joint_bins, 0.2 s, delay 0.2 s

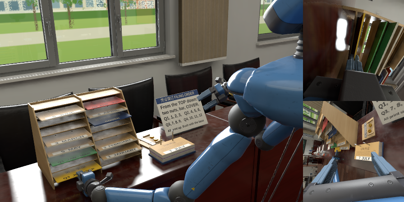R joints 4 32 121 50 -105 -150, 589 -87 1031, 49 70 -51, 25 -68 -69, 94. L joints 43 29 60 87 -43 1, 687 568 807, 100 -1 -5, 5 0 100, 2. Torso joints 501. Base. Camera -483 953 1509, 79 -53 -30, -57 -82 -3

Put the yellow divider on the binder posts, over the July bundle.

128 128 128 128 128 128 255 131 122 138 124 125 134 1 128 128 128 128
